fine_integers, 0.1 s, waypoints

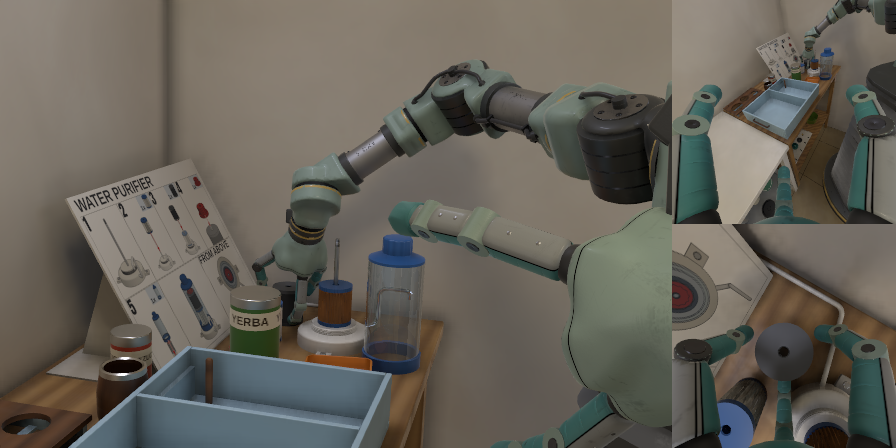R 142 -832 45, -5 -45 -89, -73 63 -28, 77, tips 0 -47 146, 41 23 147, -39 23 146. L 468 69 355, -13 -95 -28, -94 3 34, 142, tips 0 82 147, 71 -41 147, -71 -41 147. Base. Camera 781 390 498, -50 -84 -22, -86 50 4
14211,-83198,4451,11136,-26237,6019,7659,0,-4665,14609,4064,2325,14666,-3912,2306,14599,46817,6943,35500,15002,-11978,7414,14210,0,8202,14656,7111,-4103,14652,-7110,-4104,14652,0,0,0

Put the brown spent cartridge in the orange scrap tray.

14263,-83191,6400,11000,-26281,6031,7902,0,-4725,14608,4093,2405,14668,-4112,2406,14699,46816,7026,35499,14994,-11980,7433,14210,0,8202,14656,7111,-4103,14652,-7111,-4105,14652,-6,9,6
